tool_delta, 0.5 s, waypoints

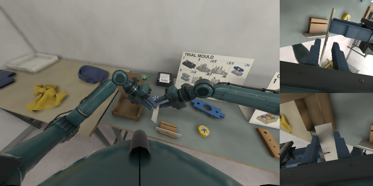R 100 391 301, -67 71 19, 68 70 -21, 31. L 61 376 273, 69 70 -19, 67 -71 -20, 24. Base. Head 0 46. Camera 533, 0 72 70, 100 0 0

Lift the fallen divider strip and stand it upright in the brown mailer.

R500500500500501501497 L500499516500500500500 B500500500
